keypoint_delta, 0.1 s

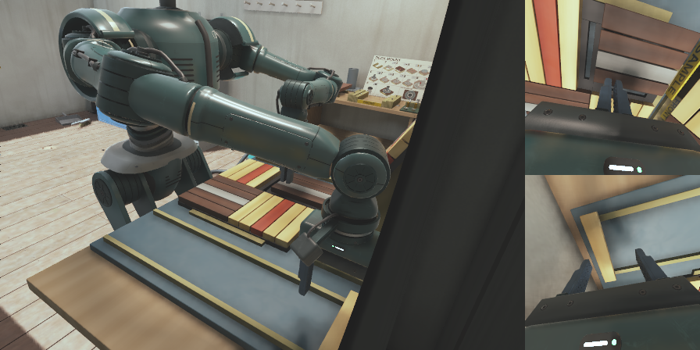R 122 356 347, 1 100 1, -84 0 55, 77. L 84 362 749, -1 100 1, 85 1 -53, 6. Base. Camera 436, 3 43 90, 100 -6 0

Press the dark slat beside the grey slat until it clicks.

L525501483503500498496500503 B500500500
